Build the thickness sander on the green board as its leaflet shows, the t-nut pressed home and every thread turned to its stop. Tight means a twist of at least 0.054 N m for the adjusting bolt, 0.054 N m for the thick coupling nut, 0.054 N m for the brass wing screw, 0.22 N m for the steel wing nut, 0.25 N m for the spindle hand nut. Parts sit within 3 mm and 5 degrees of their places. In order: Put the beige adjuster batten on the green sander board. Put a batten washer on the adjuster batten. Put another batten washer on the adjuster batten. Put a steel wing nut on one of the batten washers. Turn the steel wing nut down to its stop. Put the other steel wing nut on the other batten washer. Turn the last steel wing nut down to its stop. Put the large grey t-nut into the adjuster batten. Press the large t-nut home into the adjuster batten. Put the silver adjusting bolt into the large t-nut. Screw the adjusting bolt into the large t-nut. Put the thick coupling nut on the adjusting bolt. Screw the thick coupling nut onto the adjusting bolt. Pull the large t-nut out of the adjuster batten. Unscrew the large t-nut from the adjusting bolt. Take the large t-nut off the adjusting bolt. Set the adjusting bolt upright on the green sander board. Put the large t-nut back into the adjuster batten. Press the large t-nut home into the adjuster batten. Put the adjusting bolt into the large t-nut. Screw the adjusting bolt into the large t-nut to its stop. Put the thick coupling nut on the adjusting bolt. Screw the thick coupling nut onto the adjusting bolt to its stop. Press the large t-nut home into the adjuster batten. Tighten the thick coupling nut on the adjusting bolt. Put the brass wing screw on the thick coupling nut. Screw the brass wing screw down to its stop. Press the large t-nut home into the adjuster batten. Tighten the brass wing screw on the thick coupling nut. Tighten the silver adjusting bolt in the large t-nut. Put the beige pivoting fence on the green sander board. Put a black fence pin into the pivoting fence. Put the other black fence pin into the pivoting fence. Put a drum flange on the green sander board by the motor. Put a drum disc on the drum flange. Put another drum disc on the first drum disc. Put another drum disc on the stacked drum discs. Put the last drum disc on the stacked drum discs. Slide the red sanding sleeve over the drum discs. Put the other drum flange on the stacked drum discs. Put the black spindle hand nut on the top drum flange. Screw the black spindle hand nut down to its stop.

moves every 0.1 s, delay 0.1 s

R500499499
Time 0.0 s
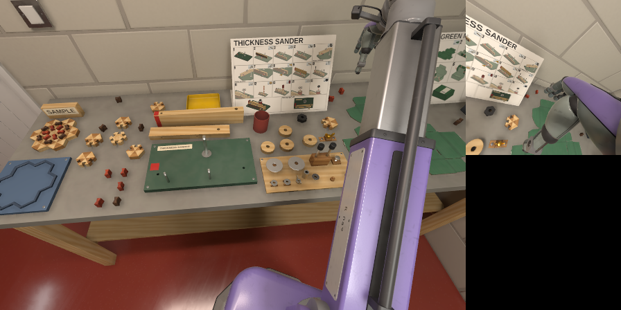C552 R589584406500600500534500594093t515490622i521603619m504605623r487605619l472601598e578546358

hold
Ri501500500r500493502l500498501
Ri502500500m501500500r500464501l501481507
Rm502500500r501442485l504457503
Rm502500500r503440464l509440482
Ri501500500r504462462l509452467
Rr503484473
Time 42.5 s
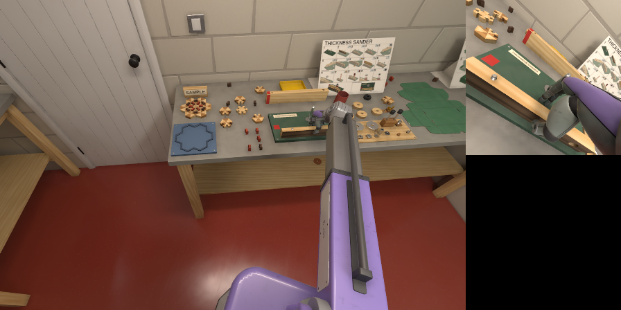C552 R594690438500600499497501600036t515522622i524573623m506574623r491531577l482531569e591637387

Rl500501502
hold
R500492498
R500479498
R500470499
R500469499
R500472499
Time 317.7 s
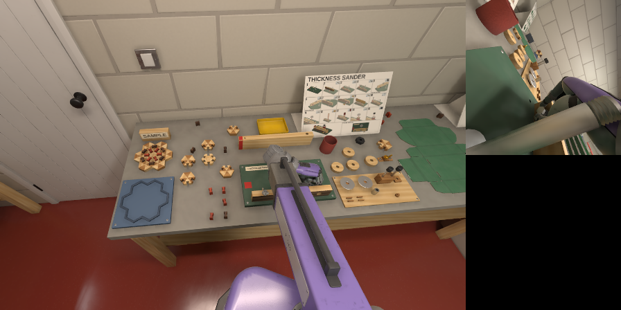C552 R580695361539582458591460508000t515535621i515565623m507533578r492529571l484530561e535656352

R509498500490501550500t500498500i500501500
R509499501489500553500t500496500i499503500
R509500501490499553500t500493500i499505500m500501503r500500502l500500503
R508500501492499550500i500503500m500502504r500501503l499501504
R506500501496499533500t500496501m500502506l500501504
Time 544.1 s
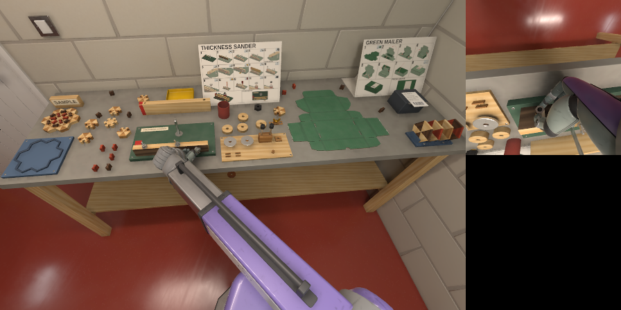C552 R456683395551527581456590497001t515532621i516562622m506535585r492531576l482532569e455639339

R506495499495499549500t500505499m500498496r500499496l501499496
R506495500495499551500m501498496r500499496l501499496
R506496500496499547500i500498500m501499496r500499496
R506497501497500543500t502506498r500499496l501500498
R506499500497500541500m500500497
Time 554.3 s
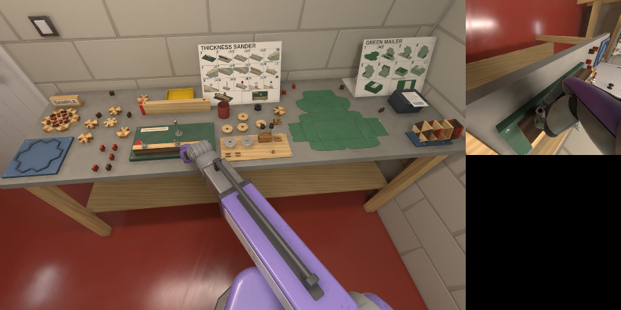C552 R456683395517560578408537492000t514532622i516560622m507533578r492529570l483531562e482635339

R506499500497500540500t502503499m500501501r499500500l500500502
R506500500497500539500t502503499i500501500m500501503r499501502l500500504
R506500501497499539500t502504499i500499500m500501503
R506501501497499542500t502506498i500496499m500500501l501500502
R506501502497500544500t502507498m500499498r500500497l501500499
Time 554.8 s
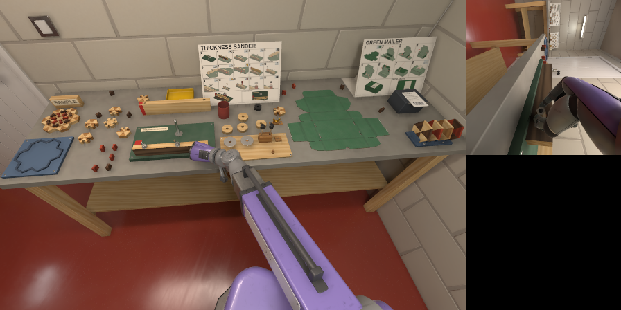C552 R457683395475562574405471492001t515532622i516562622m507534580r491530572l482531565e503647339

R505501502497500542500i501495499m500499497r500499496l501500498
R505501501498500536500m500499497r500499496
R504500501499500523500t501505499m500500498r500500496l501500499
hold
hold
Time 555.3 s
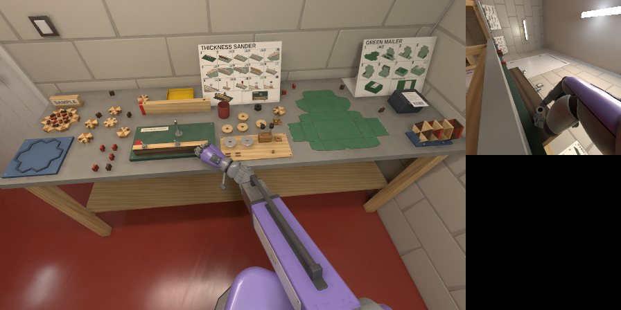C552 R457683395445542572435424494000t517533622i516562622m507533577r492530569l483531562e512669342

hold
Rt499504499i500496499m500500499l501500500
Rt500501500i500499500m500500499r500500499l501500500
Rt500499500i500501500m500500501r500500501l500500501
R500499499500500497500m500500501r500500501l500500501
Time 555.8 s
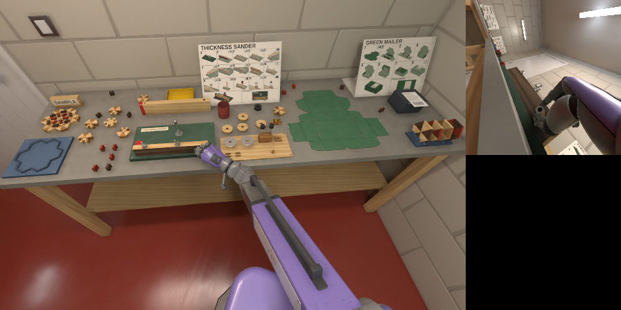C552 R457682395445542572436424494000t517533622i516562622m507533576r492530569l483531561e512670342

R498498499502500481500t500499500i500501500r499500500
R496497498504500463500t500499500r500500499
R496497498504500456500t500497500i500503500
R497497499504501457500t499494500i499505500m500501503r500500502l500501502
R497497499504501459500i499505500m500502506r500500504l500501504
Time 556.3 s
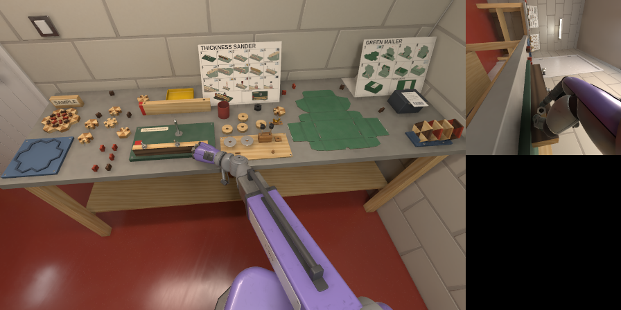C552 R456683395469559574408462492004t517530622i516565623m507533577r492530569l482530562e508655341

R497497499504500460500t499496500m500502507r500500505l500501504
R497498499503500462500i500502500m500501505r500500504l500501504
R497499499503500461500t499499500m500501504r499501503
R496500499504501459500r499502503l500501505
R496502499504501455500r500501502l500501502
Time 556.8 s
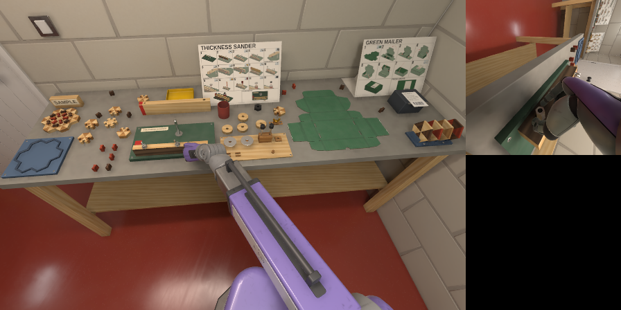C552 R456683395511561578405529491012t516525622i515569623m507536585r491530576l482532567e490638339

R497503499504501452500l500500502
R498503499504501452500m500500501l500500501
R498502499504501456500l500500502
R499502498503502467500
R500502498501501482500i500502501
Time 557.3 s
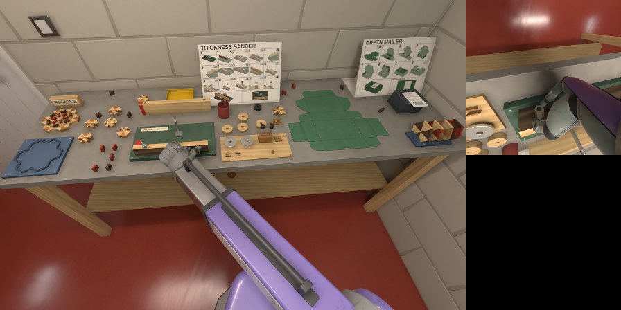C552 R455682396549531582451587496012t515525622i515568622m507536587r492531578l482532570e461636339

R502502498500501494500i499503501
R502501499
Ri499505500
Rt500502500i500501500
Rt500505500i501496500
Rt500505500
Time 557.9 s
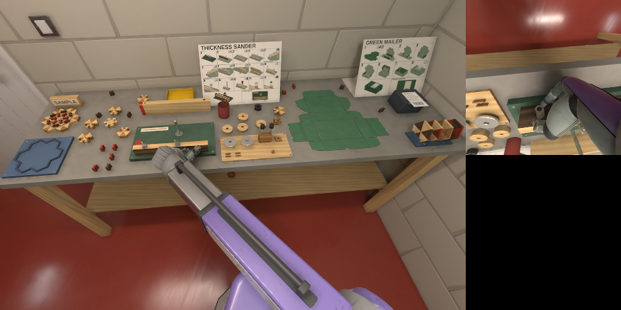C552 R455683395552525581459591498010t515526622i515567623m507536587r492531578l482532571e454639339

Rt500505500
Rt500504500i500497500
Rt500502500
R501499500500500502500t500506498i500493499m500499497r500500497l501500498
R502498500498500518500i501493499m500498496r500499496l502499496
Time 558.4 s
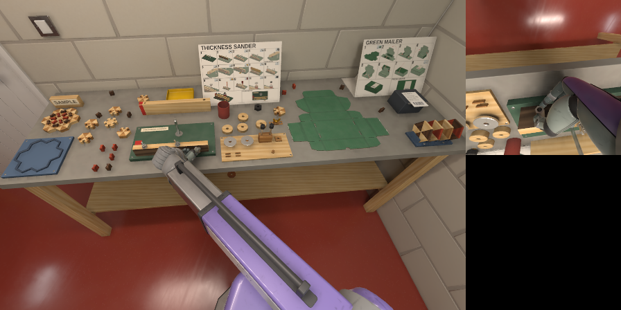C552 R455683395552526581459591497002t515532622i516563622m507536587r492531578l482532570e455639339

R504496500496499536500t500506498m500498496r500499496
R506495499495499548500t501507498m500498496r500499496l501499496
R506495499495500551500m500498496r500499496l501499496
R506496500496500548500m500499496r500499496l501500497
R506497501497500544500t502505499i500498500r500499496l501500498
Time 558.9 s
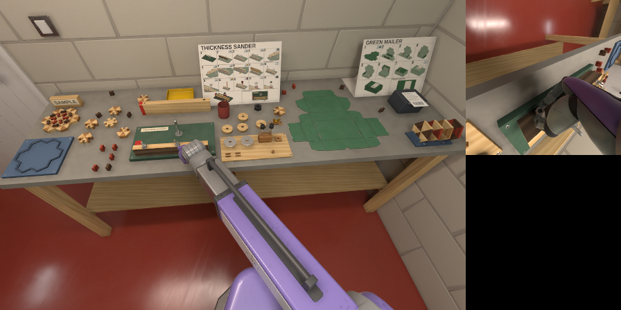C552 R456683395524557578412547492000t514531622i516560622m507533580r492530572l483531564e477634339

R506498500497500541500t502504499i500499500m500501498r500500497l500501500
R506499500497500540500t502503499i499500500m500501501r499501500l500501502
R506500501497500539500m500501502r499501502l500501503
R506501501497499540500m500501503r500501502l500500504
R506501501497499542500t502506499i500498500m500501503r500500502
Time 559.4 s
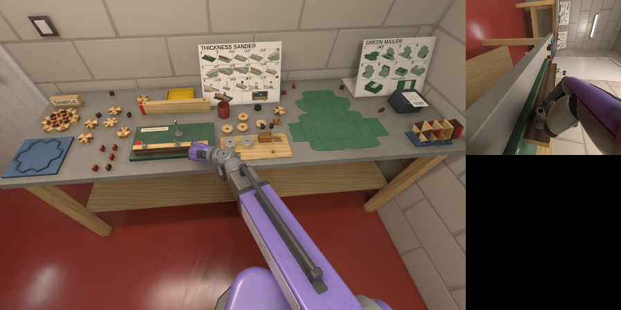C552 R456683395481563575402480492001t515531622i516561622m507534580r491530572l482531564e501645339

R507501501497500544500t502508498i501496499m500500499r500500499l501500500
R506501501497500542500i501495499m500499497r500499496l501500498
R505500501498500533500i501494499m500499496l501500497
R504500501499501519500m500499497r500499496
Rr500500497l501500499
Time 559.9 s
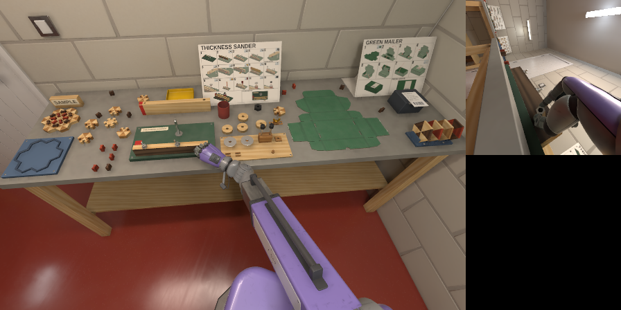C552 R457683395445543572434425494000t516533622i516561622m507533578r492530571l483531563e512667342

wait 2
Rt500503499i500496499
Rt500501500i500499500r500499500l500500501
Rt500499500i500501500r500500501l500500501
R501499500500500497500
R498498499502499480500t500499500i500501500
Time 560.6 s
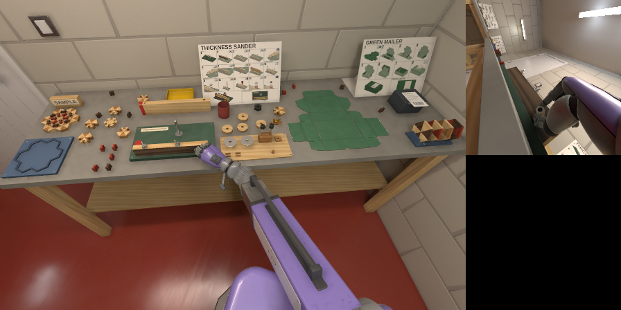C552 R457683396445541572436423495000t516532622i516562622m507533577r492529570l482531562e512670342

R496497498503499463500t500498500r500500499
R496496499504500455500t500496500i499503500
R497497499504501457500t499494500i499506501m500501504r500501503l500501502
R497497499504501460500t499496500m500502507l500500504
R496498498504500461500m500501503r499502504l500500505
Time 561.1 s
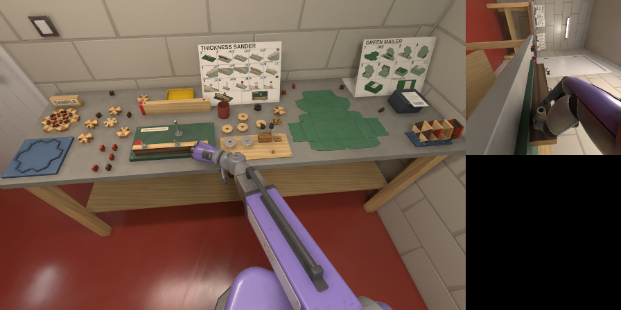C552 R456683396473561575405469492006t516528622i515566623m507533578r492530571l482531563e505650340

R496498499504500461500m499502506r499501503l500500504
R497499499503500460500r499501503
R497500499503501458500l500501502
R497501499504501456500r500500502l500501502
R497502499505501452500l500501502
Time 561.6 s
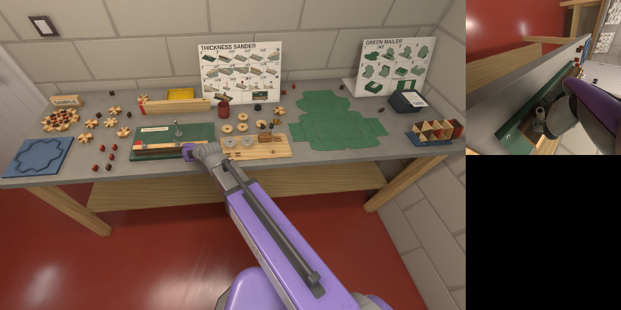C552 R456683395516560578407536491011t516526622i515569623m506536586r491532576l482531568e485636339

R497503499504501452500
R498503499504501456500
R499502499503501467500
R501502498501501482500l501501501
hold
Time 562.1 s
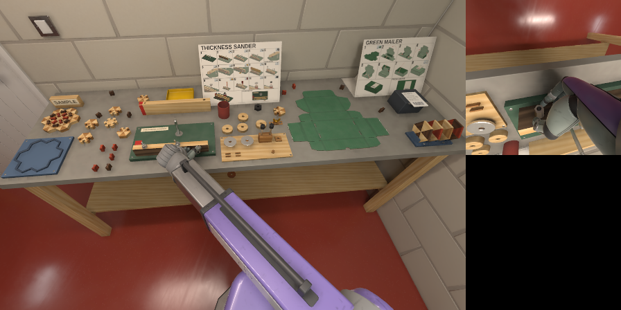C552 R455682396550528582455589497011t516526622i515568623m506536586r491531578l482532570e457638339

hold
Ri500503500
Rt500501500i500499500
Rt499505500i500496499
Ri500496499
Rt499505500
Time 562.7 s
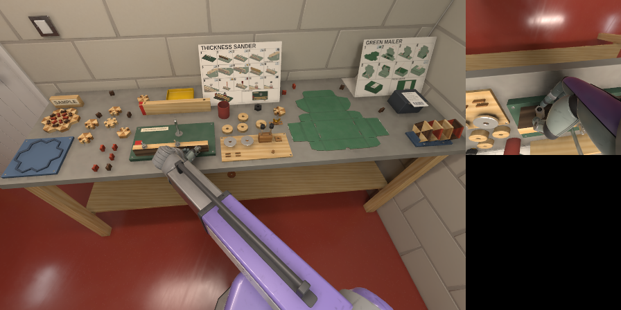C552 R455683395552526581460591497008t515527622i515565623m506536586r491532578l482532570e455639339

Rt500504500i500502500
hold
R500499500500500502500t501500500i499503501
R502498500499500518500i500501501
R504496500497500537500t500499500
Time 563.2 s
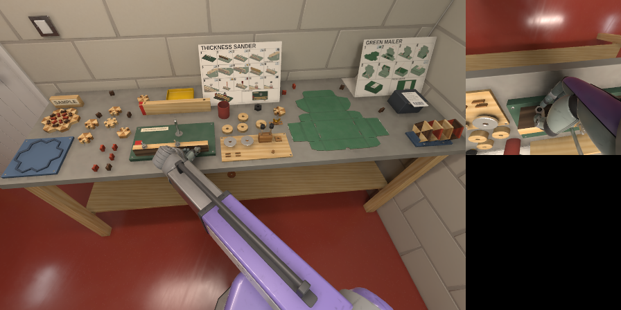C552 R455683395551527581458590497004t515531622i515565622m506536586r491532578l482532570e455639339

R506495499495500549500i500498500
R506495500495499551500t501503499i500499500
R506496501496499548500t501509498i500495499m501499498r500499497l501499498
R506497501497500543500m501498496r500499496l501499496
R506499501496500540500t501508498i501496499m500498496r500499496
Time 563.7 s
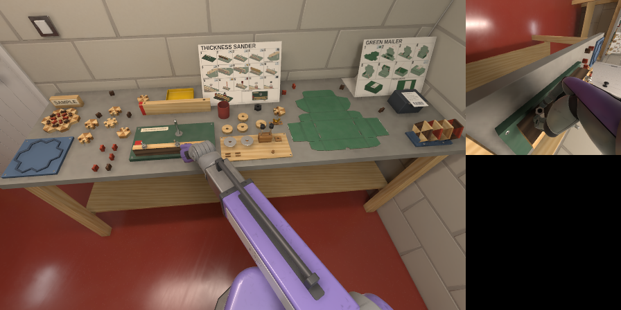C552 R456683395515561578406533492002t515532622i516562622m506535585r491531577l482532569e483635339

R506499501496500540500m500498496r500499496l501499496
R506500501497500539500m500498496r500499496l501499496
R506501501497500540500m500499496r500499496l501500497
R506501501497499542500i500497500r500499496l501500498
R506500501497500544500m500500497r500499496
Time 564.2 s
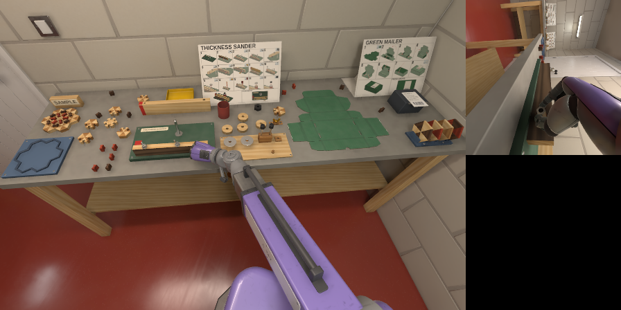C552 R456683395472562574406467493000t514533622i516562622m506533579r492530572l483531563e504649340

R506500501498500542500m500500497l501500499
R505500501498501533500r500500497
R504500501499500519500t502507499i501495499
R502500501500500507500t501507499
R502499500
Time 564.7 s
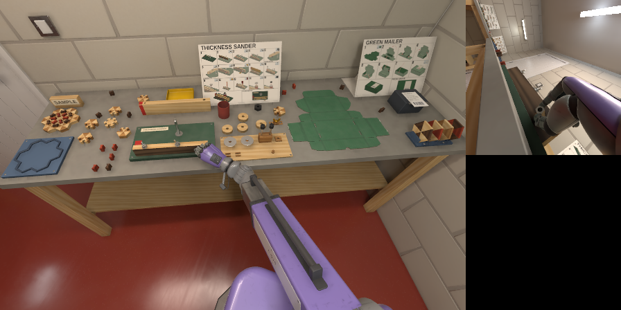C552 R458682396445542572436424495000t516534622i516562622m506533576r492529569l483531561e512669342

Rt499505498i500496499m500500501l500500502
R501499500t499504499i500497500r500500499
Rt500501500i500499500r500500499l500500501
Rt500499500i500499500m500500499r500500499l500500499
Ri501500500r499500500
R500499499500500499500t500499500i500501500r499500500
R498498499501500484500t500499500r500500501l501500500
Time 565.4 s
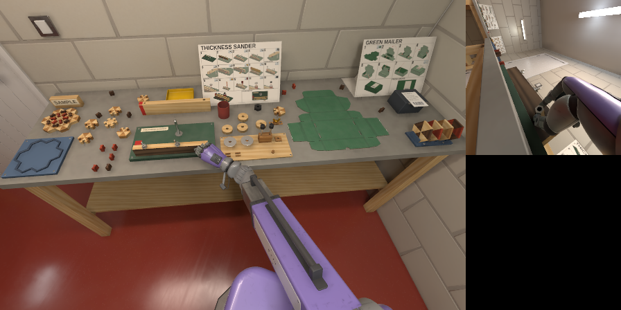C552 R458682396445541572436424494000t516533622i517563622m506533576r492529569l482530560e512670342

R496498498503500465500t500497500i499502500r501500500
R496497498504500456500t500493500i499506501m500500503r500500502l501500502
R496497499504500457500i499505500m500502507r500501503l500500504
R496497499504500459500m500502507r499502505l499501508
R496497499504500460500m500502507r499502505
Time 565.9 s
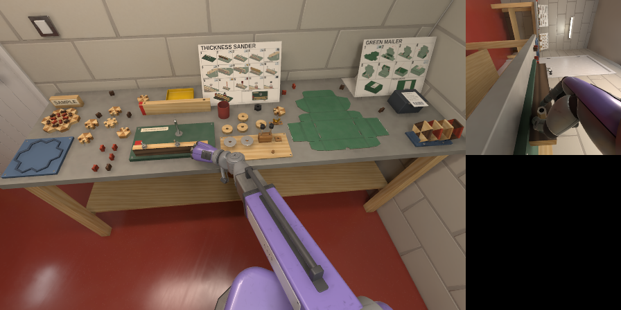C552 R456683396476562575404472492010t516526623i515568623m507534580r492530572l483530563e506652341

R497497499504500461500m500501503
R497499499504500460500m500501503r500500502l500501502
R497500499504501459500t499501499r500500502l501501502
R497501499504501457500
R497502499504501453500l500501502
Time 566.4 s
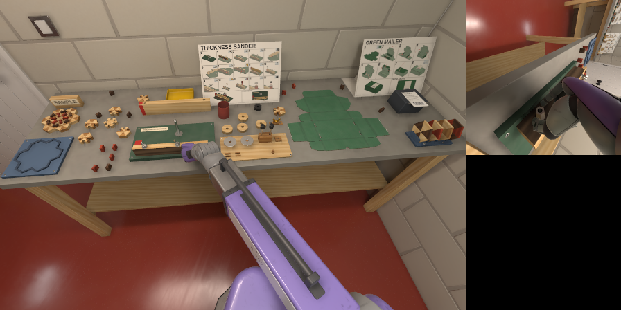C552 R456683396518558579409540492011t515526622i515569623m507536586r491531578l482532569e486636339

R497503499504501451500
R497502499504502456500
R499502498503502464500
R500502498502501479500
Rt500499501
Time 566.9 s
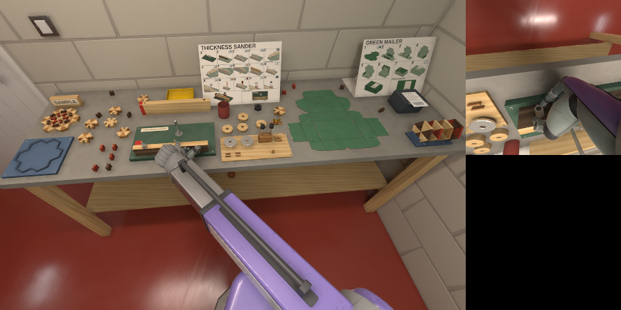C552 R455682396551527582457590497010t515527621i515568622m507536586r491531579l482532570e457637339

hold
hold
R502501500t500501500i500506501
Rt500505500i500502501
Rt500506499i500499500
Rt500506500i500497500
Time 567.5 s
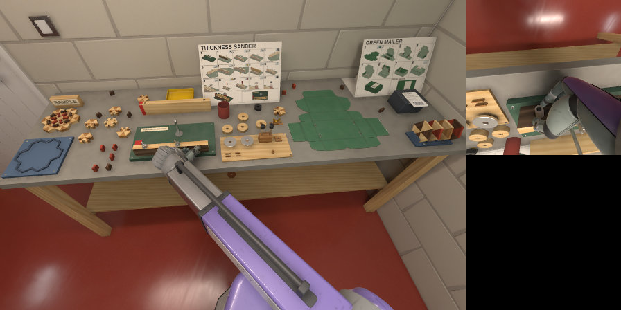C552 R455683396552525582459591498009t515527622i515567623m507536586r491531579l482532570e455639339

Rt500504500i500497500
R501499499499500502500
R502498499498500514500t500499500i501497500
R503497500497500527500t500504499r500500498l501500500
R504496500497500535500t501507497i501496499m500499496r500499496l501499497
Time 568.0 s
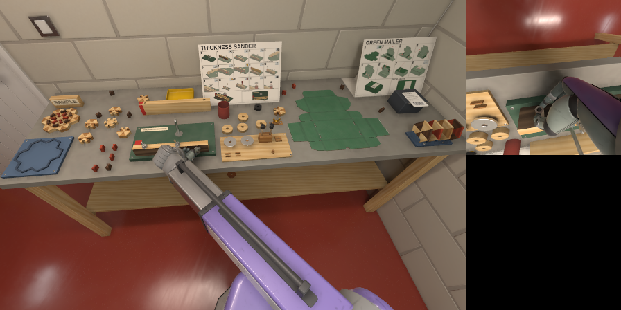C552 R455683395550530581453588496003t515531622i516563622m507536586r491531579l482532570e457638339

R504496500497500537500t501509498i500495499m500498496l502499496
R504497500497499537500m500498496r500499496
R505497500497499537500m500498496r500499496l501499496
R505497501497500533500m500499496r500499496
R504498501498500528500i500497500m500499496r500499496l501500497
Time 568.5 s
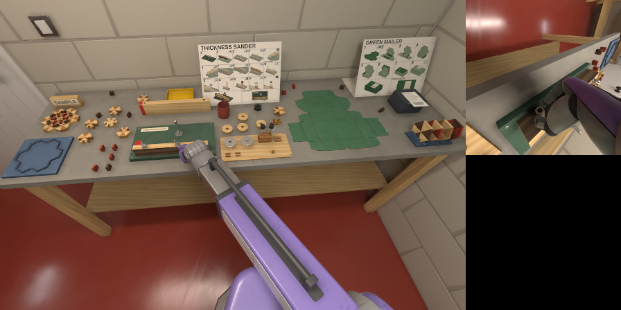C552 R456682395523557579411546493000t514532622i516561622m507534581r491530574l483531566e481635339

R503499501499500517500t502506498i500498499m500500497r500500496
Rt501505499i500499500m500501500r500500498l501501501
R501500500500500502500t501504499i500499500m500501502r500501500l500501503
Rt501506498i501496499
Rt501507498i501495499m500500499r500500498l500500501
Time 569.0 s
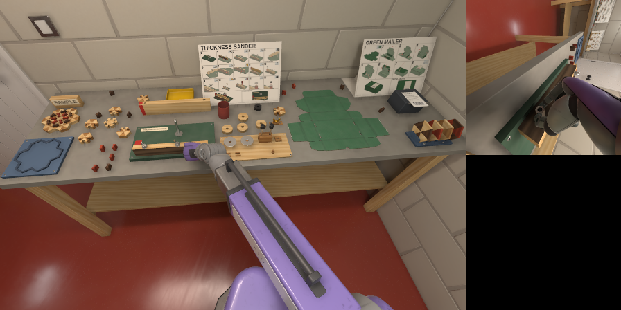C552 R456682396507563578403521492000t515533622i516562622m507534579r492530571l483531563e490638339

Rr500499497l501500499
Rt501503499i500498500m500500499r500500498
Rt500499500i500501500m500500501r500500501l500500501
hold
Rt500499500i500501500
R500499500500499494500t500499500
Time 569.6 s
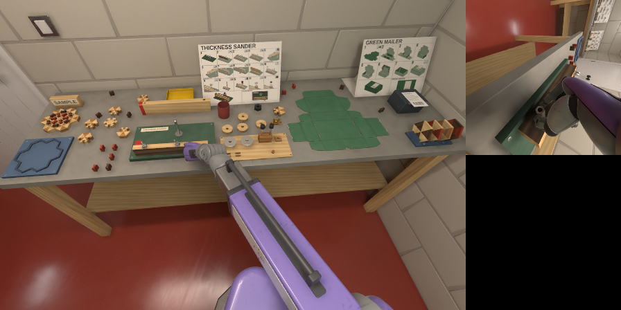C552 R456682396507563578402521492001t514532622i516563622m507534579r492530572l482531564e491638339

R498500499501499483500t500499500i499502500
R498499499502500480500t500494500i499505500m500500501
Rt500493500i499505501m500501504r500501503l500501502
R501498500t500493499m500502506l500500504
Rt500497499i500502500m500501504r500501503l500500504
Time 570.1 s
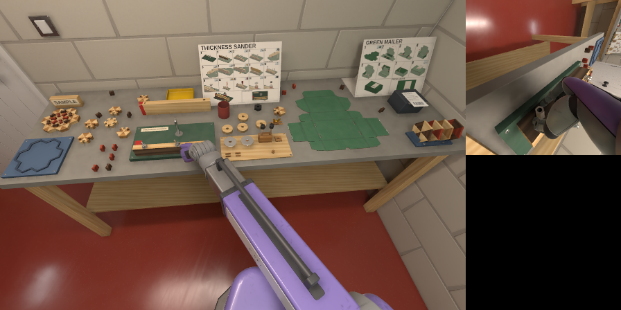C552 R456682396519559579409540492010t515526622i515568623m507534582r492531574l482531565e484635339

Rt501500500m500501504r499500503l500501504
Rt500503501i500497500m500501503l500501503
Rt500505500i501494499
Rt500506500i501494499
Rt500506500
Ri500501500
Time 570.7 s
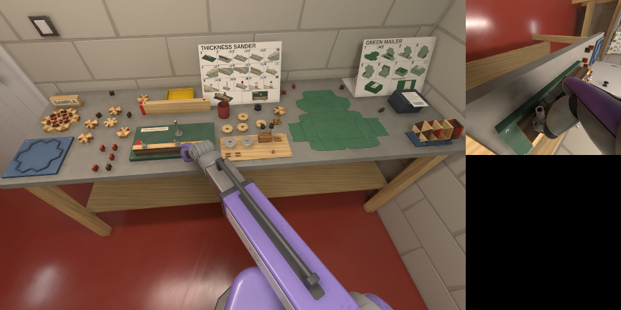C552 R456682396519559579409540492006t515528622i516563622m507536587r491531578l482532570e483635339

Rt500504500i499503501
hold
Rt500501499i500501500
Ri501497500
Rt500503499i500499500
Rt500508498i500495499m500499497r501500497l501500499
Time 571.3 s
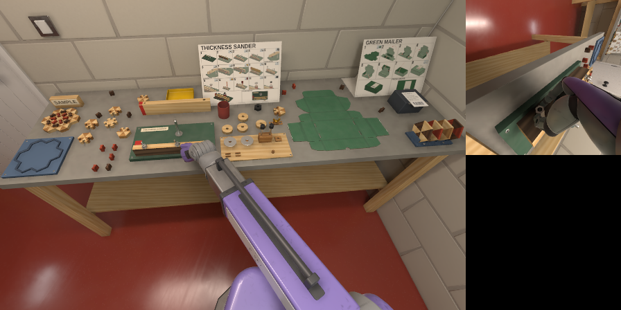C552 R456682396519559579409540492003t515532622i516565622m507536587r491531578l482532570e483635339

Rm500498496r501499496l502499496
Rm500498496r500499496
Rm500498496r500499496l501499496
R501499499499500506500t501508497i501495499m500498496r500499496l501500497
R502499499498500516500t501509497m500498496r500499496l501500497
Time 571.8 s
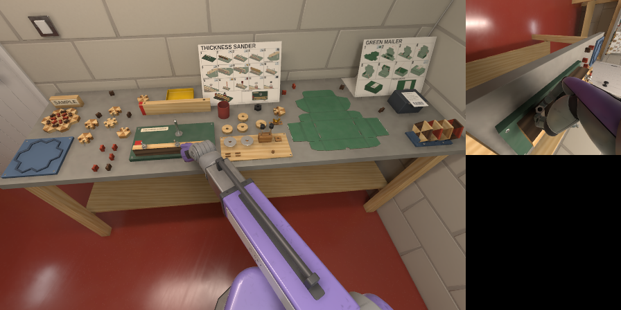C552 R456682396519559579409540492000t515533622i516562622m507534583r492530574l483531565e483635339

R503499499498500523500m500499496r500499496l501500497
R504499500499500523500m500499496r500499496l501500497
R503499500499500517500m500499496r500499496l501500497
Rm500499496r500499496
Rt503509497m500500497l500500498
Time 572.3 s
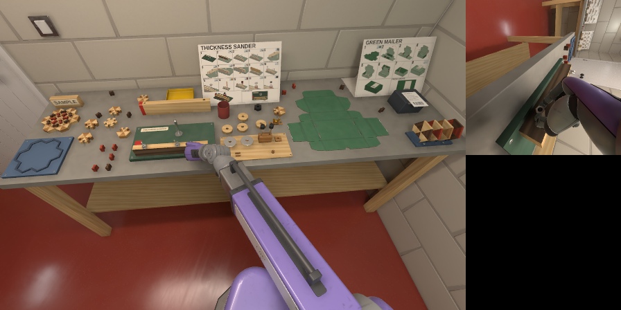C552 R456682396500564577401510492000t514534622i516562622m507532576r492529569l484530560e494639339

Rr500500497
Rm500501498
hold
hold
R501500499499500508500
R502500499499500515500
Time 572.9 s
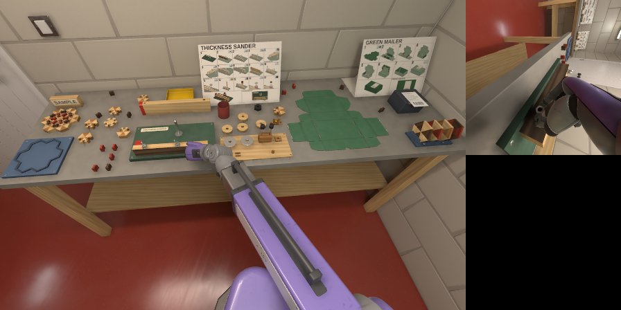C552 R456682396499564577401509492000t514534621i516562622m507533572r492528566l483530558e495640339

R503500500499500517500i500496499m500500499r500501498
R502500500499500515500
R501499500499500509500t504509498
hold
hold
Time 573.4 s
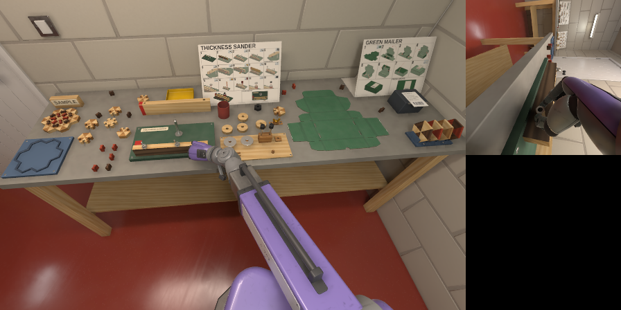C552 R456682396485564576401486492000t514534622i516562622m507533572r492529565l483530558e501645340

hold
hold
R501501499500499508500
R502501499499499515500
R503500500499500518500
